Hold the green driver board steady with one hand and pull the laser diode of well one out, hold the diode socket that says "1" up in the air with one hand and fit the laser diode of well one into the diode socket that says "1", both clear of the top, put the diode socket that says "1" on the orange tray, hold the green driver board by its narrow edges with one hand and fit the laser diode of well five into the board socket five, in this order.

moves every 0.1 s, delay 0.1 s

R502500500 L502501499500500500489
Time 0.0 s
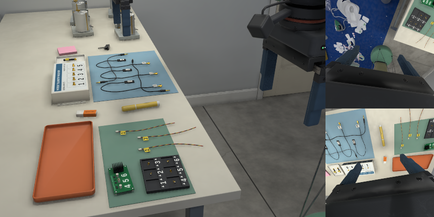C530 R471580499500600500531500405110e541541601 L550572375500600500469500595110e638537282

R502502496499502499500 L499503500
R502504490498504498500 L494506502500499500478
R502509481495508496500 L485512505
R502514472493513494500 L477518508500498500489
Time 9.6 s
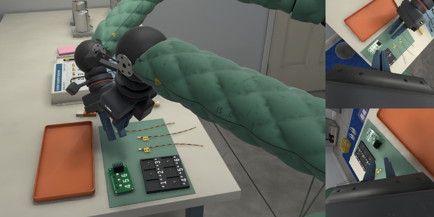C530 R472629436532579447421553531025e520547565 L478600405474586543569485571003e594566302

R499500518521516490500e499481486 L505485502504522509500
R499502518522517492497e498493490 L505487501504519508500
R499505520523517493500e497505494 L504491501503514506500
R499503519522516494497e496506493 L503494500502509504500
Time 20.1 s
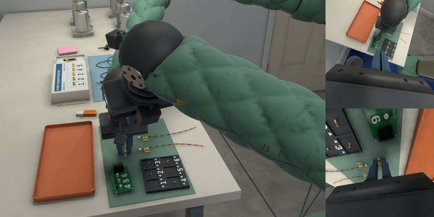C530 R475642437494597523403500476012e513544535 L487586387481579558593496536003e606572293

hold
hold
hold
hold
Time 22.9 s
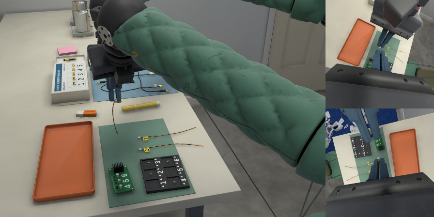C530 R472602435506588453403495477005e522549572 L474587426481579558593496536003e583568313

R500491498491500499500 L498507508
R501496498495500499500 L500506504
L501504501
L501502500
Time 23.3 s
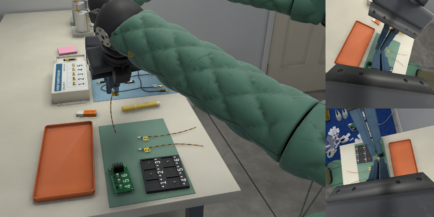C530 R471597435508580440403494478005e524554578 L472590431481579558593496536003e580570316

R501500500
hold
hold
hold
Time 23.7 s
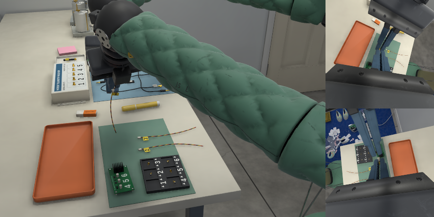C530 R471597435508579440403494478005e524554578 L472590431481579558593496536003e580570316

hold
R502500498
R503500497
hold
L502500499
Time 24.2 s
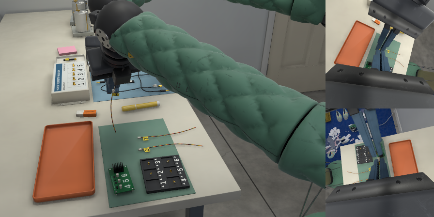C530 R471597434508579440403494478005e524554578 L472590431481579558593496536003e580570316

R501500499
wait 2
L501501499
L501501500500500501500
L501502501500501502500
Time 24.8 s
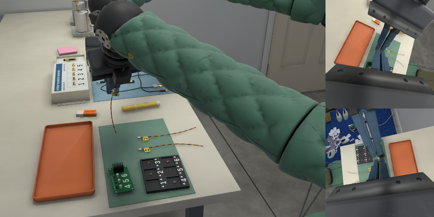C530 R471597434508579440403494478005e524554578 L472590431481579558593496536003e580570316

L501502501499501502500
L501502501
L501501501499501501500
L501502501
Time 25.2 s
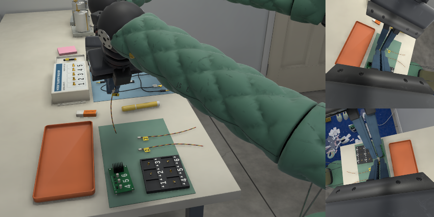C530 R471597434508579440403494478005e524554578 L472591432480579558594498535003e580570316

L501502501500500501500
L501502501
L501502501
L501503501
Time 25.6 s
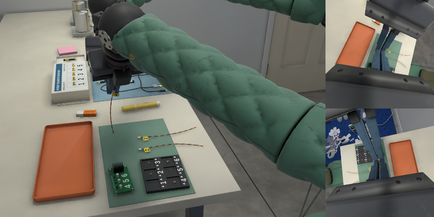C530 R471597434508580440403494478005e524554578 L472592432479579557594499535003e580571317

L501504502
L500504502
L500504502
L501505503
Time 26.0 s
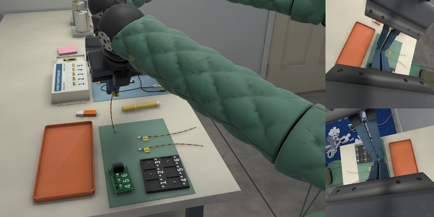C530 R471598434508580440403494478005e524554578 L472592433479579557594499535003e579571317

L501505503
L501505503e488500515
hold
hold
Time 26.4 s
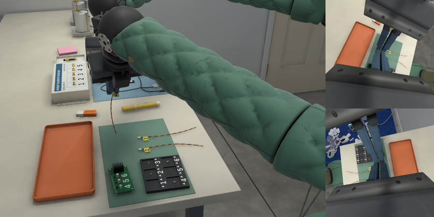C530 R471598434508580440403494478005e524554578 L471593433479579557594499535003e579571318

hold
hold
hold
L502499499
L503497497
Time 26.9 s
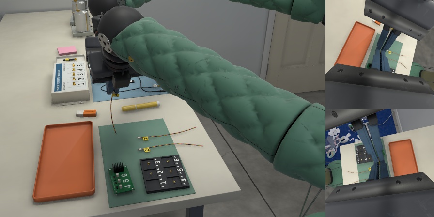C530 R471598434508580440403494478005e524554578 L471593433479579557594499535003e579571318

hold
L502499498
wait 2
L502499498500500500510
L502499498500500500507
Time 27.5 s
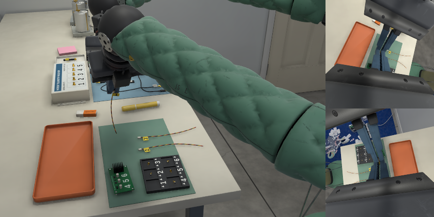C530 R471597434509579440403494478005e524554578 L472593433479579557594499535003e579571317

hold
hold
hold
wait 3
L502499499
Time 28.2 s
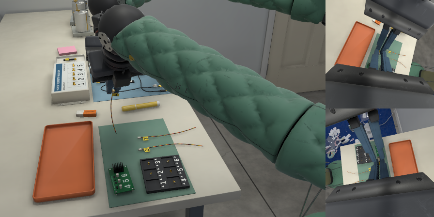C530 R471597434508579440403494478005e524554578 L472592433479579557594499535009e580570317

L502497497
L503493494500499499500
R501500499501500500500 L505491490499497498500
R496501500505500501500 L508492486498492495500
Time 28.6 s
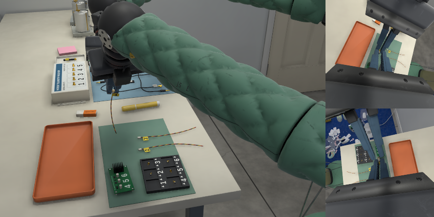C530 R471597434508579440403494478005e524554578 L472591431479580557593498536009e580570317

R488502500511501502500 L512496484496486491500
R478502501518501502500 L515501482493479487500e497474506
R468502504526501503500e488474456 L516507482491473483500e494470509
R460502506533502505500 L517511481490469481500e493471512
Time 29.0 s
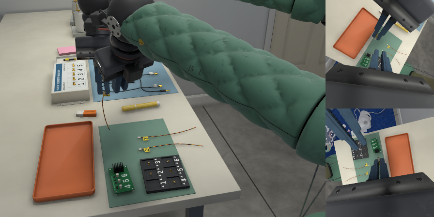C530 R464598435507589456403496478005e522549571 L477590425479587546581489558009e583562313

R455500506537503506500 L518512481490467481500e490475515
R457504505536503506500 L519512481489466483500e490477516
R462507501532502506500 L519512481489465486500e490476517
R471514496525501505500 L519512482488464488500e490476518
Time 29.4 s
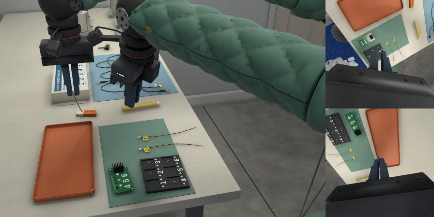C530 R446600437499600504402500480005e517534542 L484595417487596523539484590009e585551314

R483523488518501504500 L518511481486464490500e489476520
R493533482511501503500 L518510482486464492500
R500540478 L519511482486464494500
R505544476 L520511481485463496500
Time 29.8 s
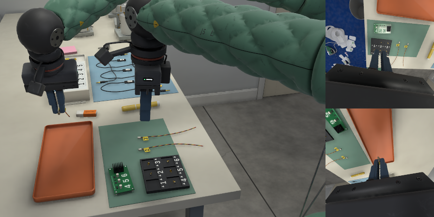C530 R439610432495596526402500482005e515535520 L492600409494600499486501599009e585540316

R505542478 L518510481484464499500e487481523
R506540479 L519510481483463502500
R506537481 L519509481482464504500
R505532484 L519510481481465505500
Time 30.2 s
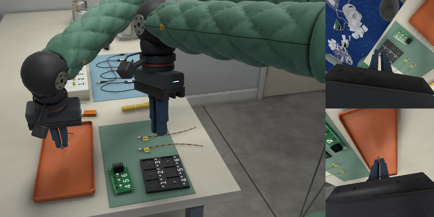C530 R440628423495596527402500482005e513544510 L499604401502597474437521575009e585532320

R503527487 L519509481481465507500e485487526
R503522490 L519509481481466510500e486486526
R503516493 L519508482480468513500
R502510496 L519509482479469514500
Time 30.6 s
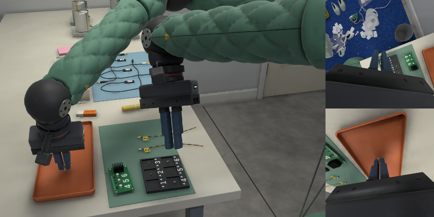C530 R441639418495596527402500482005e512552504 L507608393510587451408526528009e583525326

R502507497 L518509483479470515500e483485534
R501505499 L516511485481474514500e483480539
R501503500 L514511488484479511500e483488535
L511514491489485508500
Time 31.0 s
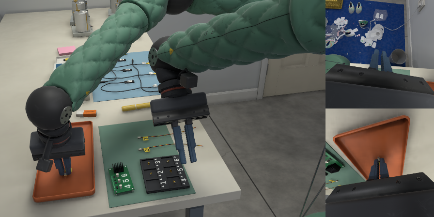C530 R441642418495596526402500482005e512554503 L513612387517572433402508483009e581517334

R502501498 L506514494494492505500
L504513496497496502500
L502509499
L501506500
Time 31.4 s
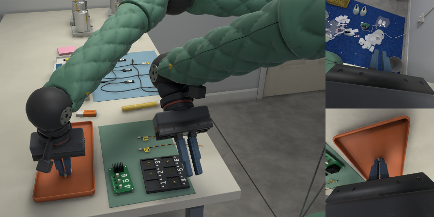C530 R441642417495596527402500482005e512554503 L515617385521568429404500472009e578517338

hold
hold
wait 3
L501500500
hold
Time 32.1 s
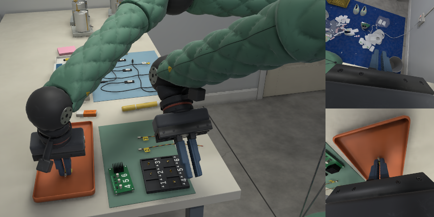C530 R441642417495596526402500482005e512554503 L515618385521568429404500472009e578518338

hold
hold
R501500500500500500510 L501501499500500500507
R501500500500500500507
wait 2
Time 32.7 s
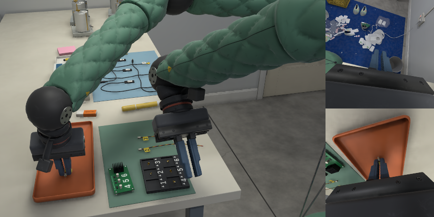C530 R441642417495596526402500482014e512554503 L515618385521568429404500472010e578518338

hold
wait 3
R502498499
R502496499
R502490498500500500511
